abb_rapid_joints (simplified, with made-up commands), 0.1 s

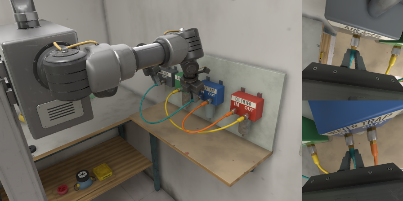R joints 90 1 -112 58 -55 1 -30, 683 -27 177, 28 15 -95, 4 -99 -15, 14. L joints 41 -6 23 79 -40 -103 -155, 675 265 176, 31 -10 -95, 4 -99 12, 14. Torso joints 945. Camera -70 -828 720, 48 76 -44, 82 -56 -7
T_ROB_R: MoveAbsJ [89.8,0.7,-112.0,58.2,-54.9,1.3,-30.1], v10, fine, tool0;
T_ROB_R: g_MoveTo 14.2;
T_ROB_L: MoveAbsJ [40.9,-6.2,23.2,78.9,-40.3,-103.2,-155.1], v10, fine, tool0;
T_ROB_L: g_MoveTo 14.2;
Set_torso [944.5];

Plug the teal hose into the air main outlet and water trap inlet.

T_ROB_R: MoveAbsJ [89.8,0.8,-111.9,58.7,-54.9,0.8,-29.9], v20, fine, tool0;
T_ROB_R: g_MoveTo 0.1;
T_ROB_L: MoveAbsJ [40.7,-6.7,23.9,79.9,-40.4,-104.5,-155.6], v40, fine, tool0;
T_ROB_L: g_MoveTo 0.0;
